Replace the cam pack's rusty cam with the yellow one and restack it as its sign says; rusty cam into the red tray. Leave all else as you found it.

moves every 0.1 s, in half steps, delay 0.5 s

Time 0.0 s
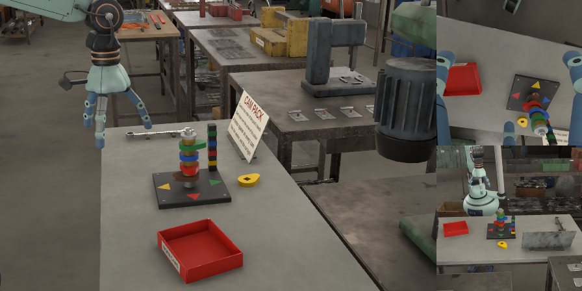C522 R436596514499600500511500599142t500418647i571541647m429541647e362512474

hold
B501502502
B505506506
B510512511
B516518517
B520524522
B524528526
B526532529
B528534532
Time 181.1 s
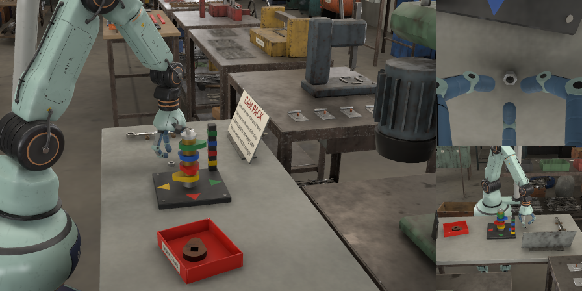C522 R460648598500600500401500516035t500473633i521512633m478513633e424523549

Ri502501501m499501501
hold
hold
R498512499500498500500
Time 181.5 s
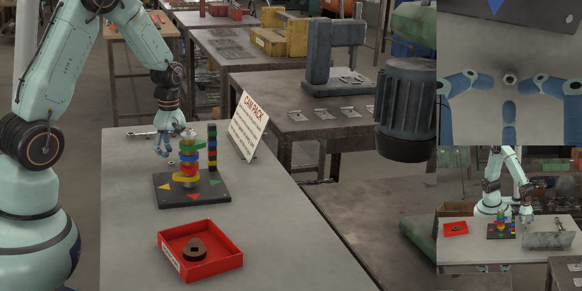C522 R460648598500600500401500516031t500472634i518511631m481510631e424523549

R498524499
R500532500500498500500
R500536500
R500530500500498500500
R500520500
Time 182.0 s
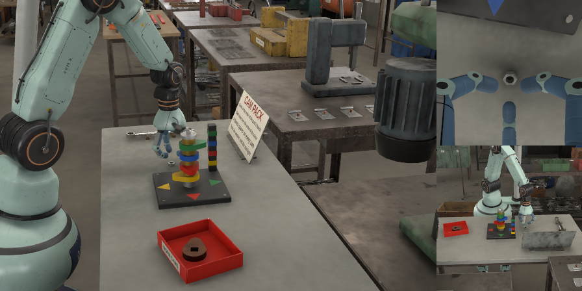C522 R460648598500600501401500516032t500476633i521512633m480512633e424523549

hold
hold
R500502500
Rt500499500
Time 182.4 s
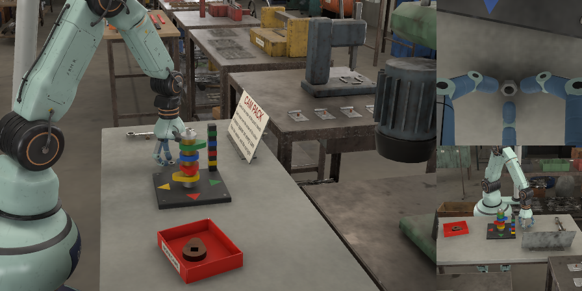C522 R459656598500600500401500515032t500476633i521512633m480512633e428526552

Rt500505500i496498500m504498500
hold
Ri496498500m504498500
Rt500504500i496498500m504498500
Ri496498500m504498500
Rt500503500i496498500m504498500
Rt500503500i496497500m504497500
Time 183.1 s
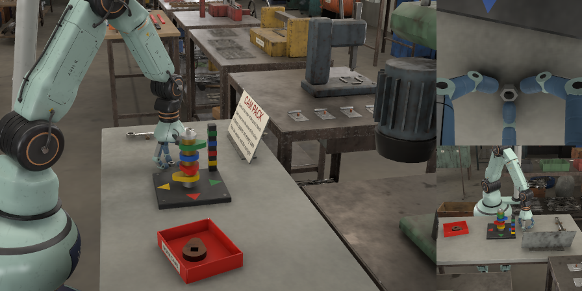C522 R459657598500600500401500514030t500477633i520512632m480511633e428527553

Rt500500499i499499499m501499499
Rt500502498i496497497m504497497
Rt500505496i493496494m508496494
R500500500t500506496i492496494m508496494
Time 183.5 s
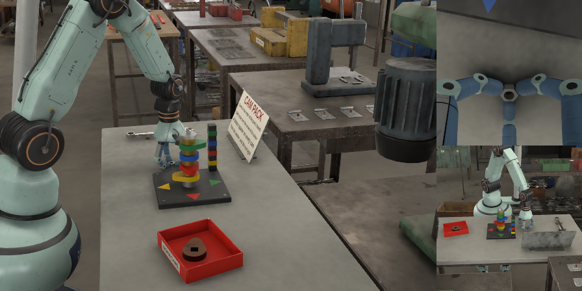C522 R459657598500600500401500514019t500483633i515509632m485509632e428527553

R500494500i493496495
R500488500t500505497i493496496
R500478500m507496496
R500468500
R500470500
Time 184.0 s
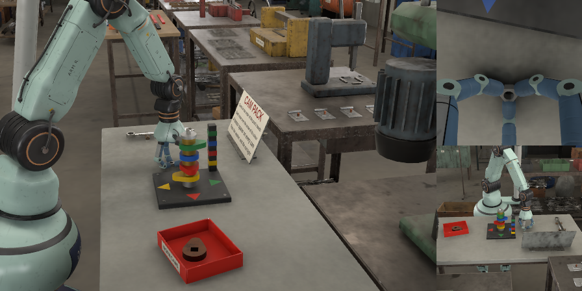C522 R459657598500600500401500514015t500484632i513507632m487507632e428527553

R500478500
R500488500
hold
hold
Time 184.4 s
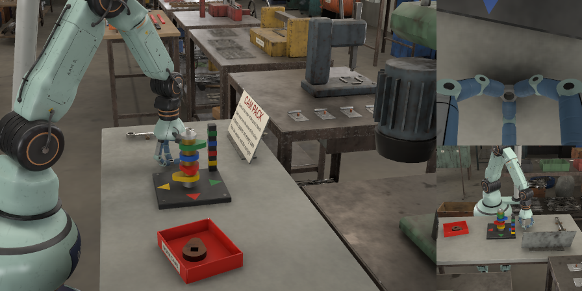C522 R459654598500600500401500514014t500484631i513507631m487507631e427525552

hold
R501490498
R503476495
R504454489500502500500
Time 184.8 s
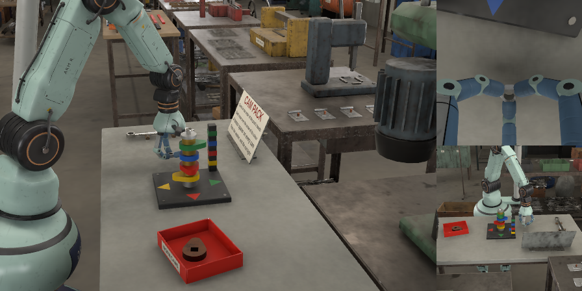C522 R459649597500600500401500514014t500484631i513507631m487507631e425523549

R506434482
R509416477498504499500
R513410470
R518412457499506502500
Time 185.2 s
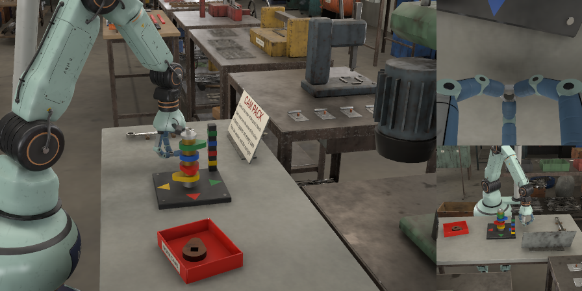C522 R460648597500600500401500514014t500484631i513507631m487507631e424523549

R523420444499508502500
R528434431500510500500
R530444425500510500500
R532450421497512501500
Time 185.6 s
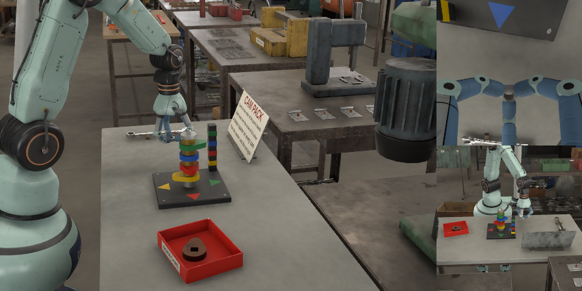C522 R461633593501600500401501517014t500484631i513507631m487507631e418518541

R533454420497512501500
R531472423498510499500
R528490431498508499500
R522504450497506501500
